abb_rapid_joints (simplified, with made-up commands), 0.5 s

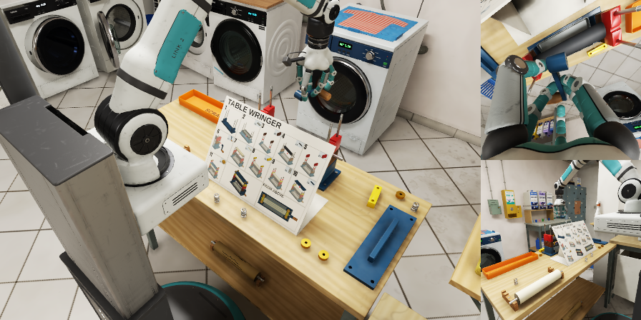R joints 8 33 87 1 60 -18, 651 -76 315, 0 1 -100, 98 18 0, 63, tips 0 -45 147, 10 -3 149, 6 9 149, -37 51 147, -11 -3 149. Torso joints 817. Base. Camera -219 -546 879, 56 50 -67, 66 -75 -1
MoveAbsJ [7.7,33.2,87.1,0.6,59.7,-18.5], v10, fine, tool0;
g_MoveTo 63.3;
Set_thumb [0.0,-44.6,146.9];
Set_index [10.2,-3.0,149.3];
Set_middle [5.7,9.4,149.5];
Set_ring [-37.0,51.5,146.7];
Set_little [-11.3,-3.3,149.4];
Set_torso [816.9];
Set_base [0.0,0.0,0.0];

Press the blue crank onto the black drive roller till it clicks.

MoveAbsJ [19.5,43.4,73.8,0.1,62.4,-66.4], v300, fine, tool0;
g_MoveTo 48.7;
Set_thumb [0.0,-44.5,146.9];
Set_index [-1.7,0.5,142.8];
Set_middle [0.5,0.0,144.3];
Set_ring [-36.4,50.7,147.1];
Set_little [2.6,1.4,141.5];
Set_base [-0.1,0.1,0.0];
